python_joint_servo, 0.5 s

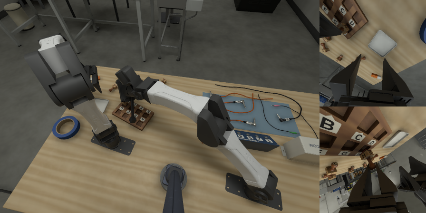R joints 73 57 45 26 96 27, 256 332 888, 34 71 -62, -74 61 29, 16. L joints -52 -4 112 70 75 -21, 217 457 925, 22 -13 -97, -50 84 -23, 60. Camera -93 23 1453, 53 18 -83, 32 -95 0
right.servo_j([1.269, 1.000, 0.792, 0.453, 1.684, 0.468])
right.gripper.move(0.016)
left.servo_j([-0.915, -0.066, 1.956, 1.221, 1.313, -0.363])
left.gripper.move(0.060)

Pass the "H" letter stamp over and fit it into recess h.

right.servo_j([1.275, 0.993, 0.811, 0.435, 1.688, 0.471])
right.gripper.move(0.013)
